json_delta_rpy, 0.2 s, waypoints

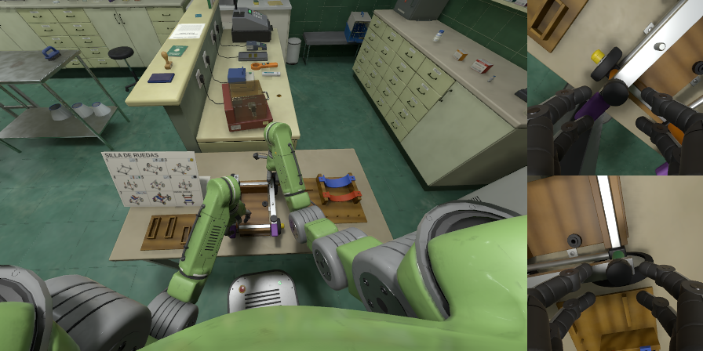R 539 -121 148, 0 0 -100, 96 -27 0, 49, tips 19 -31 146, 18 34 148, -18 32 147, -18 -31 147. L 341 63 149, 0 0 -100, 58 -82 0, 52, tips 19 35 147, 18 -33 148, -18 -32 147, -18 32 147. Base. Head -8 56. Camera 100 -13 817, 55 -8 -83, -14 -99 0

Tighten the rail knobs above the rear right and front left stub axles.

{"right": {"position": {"x": 2.6, "y": 1.3, "z": -1.2}, "rotation": {"roll": -0.1, "pitch": 0.0, "yaw": 0.2}, "grip": 0.34, "thumb": {"thumb_x": 0.1, "thumb_y": 1.6, "thumb_z": 0.2}, "index": {"index_x": 0.0, "index_y": -4.7, "index_z": -0.8}, "middle": {"middle_x": 0.0, "middle_y": -2.8, "middle_z": 0.0}, "ring": {"ring_x": 0.0, "ring_y": 2.1, "ring_z": 0.0}}, "left": {"position": {"x": 2.5, "y": 1.6, "z": -0.9}, "rotation": {"roll": -0.2, "pitch": 0.1, "yaw": 0.0}, "grip": 0.34, "thumb": {"thumb_x": -0.3, "thumb_y": -5.3, "thumb_z": -0.3}, "index": {"index_x": 0.0, "index_y": 3.2, "index_z": -0.7}, "middle": {"middle_x": 0.0, "middle_y": 3.1, "middle_z": 0.0}, "ring": {"ring_x": 0.0, "ring_y": -2.8, "ring_z": 0.2}}, "base": {"forward": 0.2, "left": 0.2, "turn_left": 0.0}, "head": {"pan": 0.1, "tilt": 0.0}}
